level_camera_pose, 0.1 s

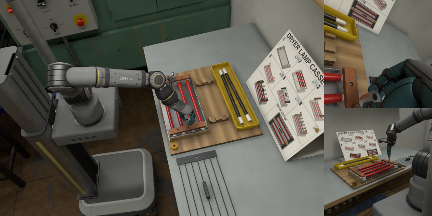R -24 901 651, 2 100 -1, 82 -2 -57, 12, tips 14 27 105, 20 53 105, 5 51 105. Base. Camera 1009, -11 78 62, 99 13 0
R494725413502600499582498443012t500500500i500500500m500500500 B500500500

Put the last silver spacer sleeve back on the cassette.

R494727413502600499582498443001t501510497i499495499m500495498
